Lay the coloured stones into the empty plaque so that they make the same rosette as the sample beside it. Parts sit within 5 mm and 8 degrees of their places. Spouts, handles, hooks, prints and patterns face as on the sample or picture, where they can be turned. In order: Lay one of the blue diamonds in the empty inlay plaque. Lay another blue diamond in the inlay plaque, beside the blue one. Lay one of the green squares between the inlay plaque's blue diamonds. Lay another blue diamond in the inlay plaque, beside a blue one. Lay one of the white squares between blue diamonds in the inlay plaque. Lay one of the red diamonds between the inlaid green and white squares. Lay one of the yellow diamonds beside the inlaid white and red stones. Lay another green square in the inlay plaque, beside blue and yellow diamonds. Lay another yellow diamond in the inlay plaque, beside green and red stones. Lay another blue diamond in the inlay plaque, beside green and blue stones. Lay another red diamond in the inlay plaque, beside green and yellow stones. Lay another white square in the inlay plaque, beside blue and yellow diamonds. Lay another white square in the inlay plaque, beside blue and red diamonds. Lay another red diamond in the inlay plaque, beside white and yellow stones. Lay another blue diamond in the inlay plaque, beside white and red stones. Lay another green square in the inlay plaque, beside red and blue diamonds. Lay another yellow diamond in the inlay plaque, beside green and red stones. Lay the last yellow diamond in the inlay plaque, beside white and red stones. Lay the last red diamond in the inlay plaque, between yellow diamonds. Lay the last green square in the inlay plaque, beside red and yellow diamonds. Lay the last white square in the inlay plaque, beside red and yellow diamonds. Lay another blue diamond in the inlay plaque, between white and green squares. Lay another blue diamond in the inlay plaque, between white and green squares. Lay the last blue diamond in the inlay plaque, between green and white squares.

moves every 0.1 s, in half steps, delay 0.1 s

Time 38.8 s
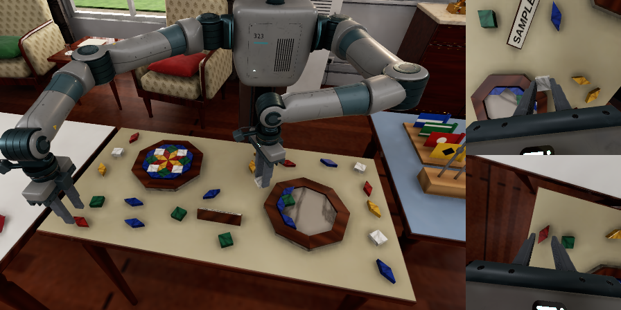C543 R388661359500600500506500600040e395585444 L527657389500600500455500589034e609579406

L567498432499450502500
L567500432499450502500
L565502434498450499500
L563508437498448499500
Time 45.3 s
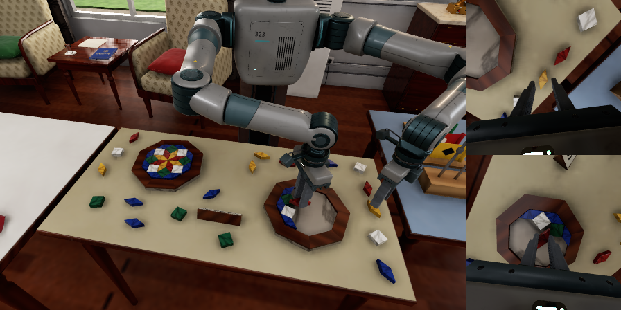C543 R553660373500600500472500596023e474584405 L614661376500600500578500562041e673581437

hold
hold
R494500501 L496496502
hold
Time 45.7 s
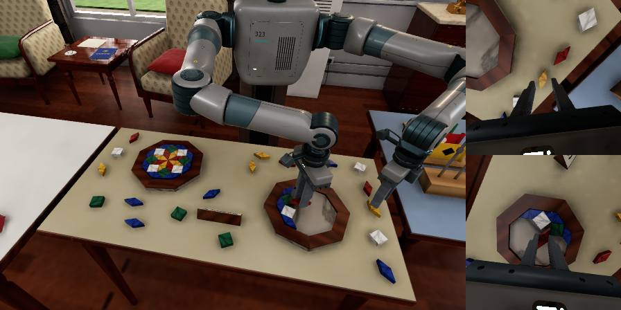C543 R554660373500600500472500596023e474584405 L615661376500600500578500562041e673581437

hold
hold
hold
R498508503 L496512502498502499500e496518495
R496518502 L496524502
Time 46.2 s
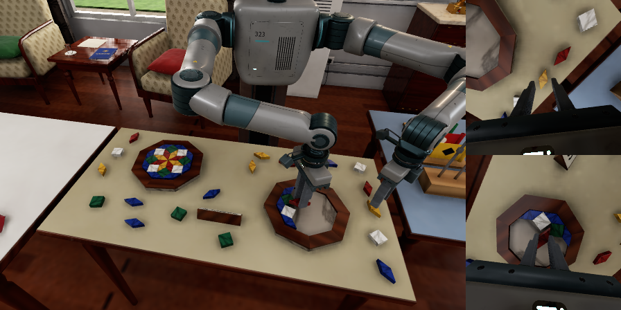C543 R553660373500600500472500596023e474584405 L614661376500600500578500562041e673581437

R493522503 L496534502
R493516503 L497530500
R490512503 L499528502
R486510505 L499522502
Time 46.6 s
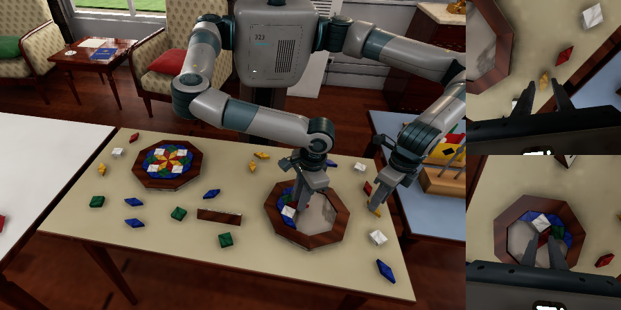C543 R553663373500600500472500596023e474587405 L614666376500600500579500562041e673584436

R488506503 L499516502
R490504503 L499510502
hold
hold
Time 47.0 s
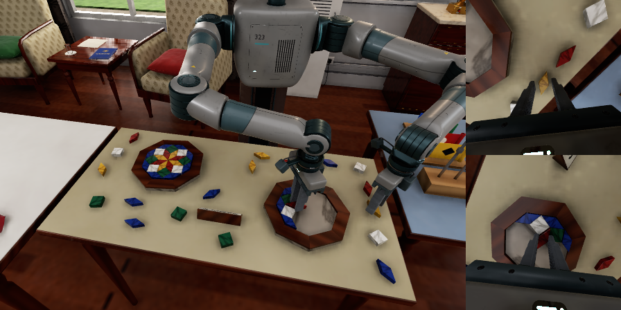C543 R551665373500600500472500596023e472588405 L614669376500600500579500562041e672586436

R496498502
R496498502500500500510 L499498502500500500460
R496498502500500500507
hold
hold
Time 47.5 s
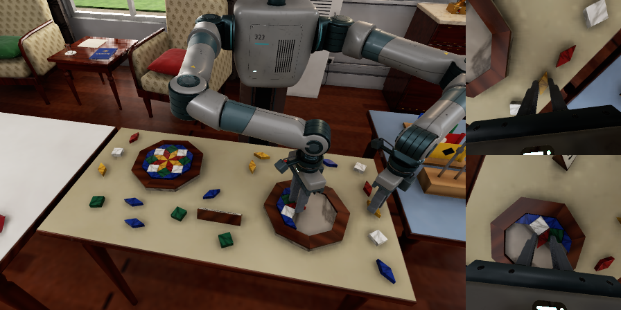C543 R551665373500600500472500596030e472588405 L614669376500600500579500562024e673586436

R499490502 L498486503500498500500
R496476502500502500500 L496462502500496500500
R489466502500506500500 L492446501500486500500
R477464501500510500500 L484442501500474500500
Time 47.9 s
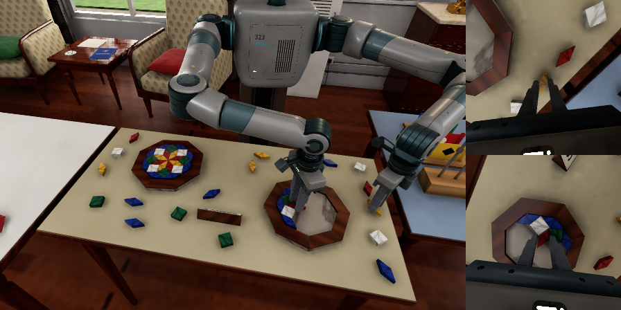C543 R551663373500600500473500596030e472588405 L614667376500600500578500563023e673585436

R460470501501514498521 L473450500500462500500
R444478499501516498500 L461460496500456500500
R430484498500518500500 L452470495500452500500
R421490497500518500500 L446476493500450500500
